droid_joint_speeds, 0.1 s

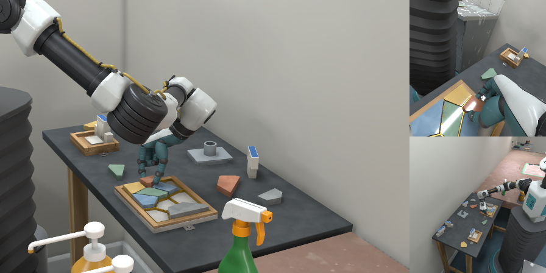R joints -11 58 102 93 -84 -57, 270 -378 43, -32 3 -95, 33 94 -8, 17, tips 16 24 125, 15 67 126, 7 44 65, -10 42 58, -21 41 52. Torso joints 457. Camera -1172 -1013 764, 88 30 -36, 34 -94 4

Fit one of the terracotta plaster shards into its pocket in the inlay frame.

[0.13, -0.25, 0.04, -0.42, -0.30, 0.22, 0.97, 0.000, 0.000, 0.000, 0.000, 0.000, 0.000, 0.000, 0.000, 0.000, 0.000, 0.000, 0.000, 0.000, 0.000, 0.000, 0.000]
